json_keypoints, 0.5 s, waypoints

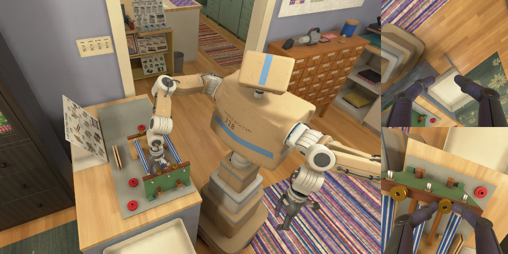R 477 -174 201, 0 -1 -100, 100 -3 0, 22, tips 0 -19 146, 0 20 146. L 322 358 317, 17 0 -99, 79 60 14, 34, tips 0 26 146, 0 -25 147. Base. Camera 819 395 1116, -50 -52 -69, -74 67 3
{"right": {"points": [477.2, -172.7, 321.2, 456.0, -173.1, 201.3, 497.9, -174.1, 201.2], "thumb": [0.0, -18.8, 146.0], "index": [0.0, 19.7, 146.0]}, "left": {"points": [301.6, 357.8, 435.1, 343.6, 374.1, 320.6, 300.7, 341.4, 313.2], "thumb": [0.0, 26.1, 145.9], "index": [0.0, -25.0, 146.6]}, "base": [0.0, 0.0, 0.000]}

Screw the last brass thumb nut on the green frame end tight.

{"right": {"points": [477.9, -172.6, 321.2, 454.4, -182.5, 201.5, 499.4, -163.8, 201.0], "thumb": [0.0, -23.5, 146.1], "index": [0.0, 24.2, 146.2]}, "left": {"points": [301.6, 357.8, 435.1, 343.7, 374.3, 320.7, 300.8, 341.6, 313.2], "index": [0.0, -24.8, 146.6]}, "base": [0.1, 0.2, 0.000]}
